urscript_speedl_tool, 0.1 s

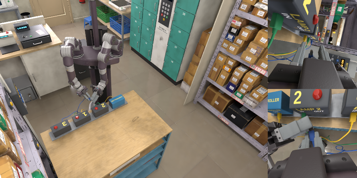R -345 1248 1127, 54 83 -13, -59 27 -76, 15. L -308 1251 1109, -37 26 -89, -17 -96 -21, 40. Base. Camera 1358, 4 70 71, 100 -5 0

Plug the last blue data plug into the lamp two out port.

speedl(in_tool([0.000, 0.000, 0.000, 0.00, 0.00, 0.00]), a=5) # right
rq_move(255) # right
speedl(in_tool([0.001, -0.001, -0.025, 0.00, 0.00, 0.00]), a=5) # left
rq_move(147) # left
set_base([0.000, 0.000, 0.00])
